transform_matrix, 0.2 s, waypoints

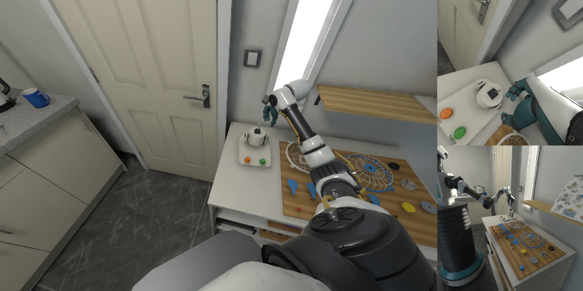R 495 -526 219, -10 -2 -100, 97 -23 -9, 34, tips 15 23 124, 23 72 125, 7 72 125, -10 40 66, -21 39 60. Base. Head -26 47. Camera 70 -41 705, 60 -30 -74, -44 -90 0
matrix: 0.231 0.968 -0.098 0.495 0.972 -0.233 -0.017 -0.526 -0.040 -0.092 -0.995 0.219; gripper: 0.034; thumb: 0.015 0.023 0.124; index: 0.023 0.072 0.125; middle: 0.007 0.072 0.125; ring: -0.010 0.040 0.066; little: -0.021 0.039 0.060
base: 0.000 0.000 0.000
head: -0.455 0.822

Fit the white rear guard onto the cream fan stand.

matrix: -0.035 0.988 -0.151 0.472 0.999 0.031 -0.030 -0.534 -0.025 -0.152 -0.988 0.227; gripper: 0.036; thumb: 0.015 0.022 0.124; ring: -0.010 0.040 0.067
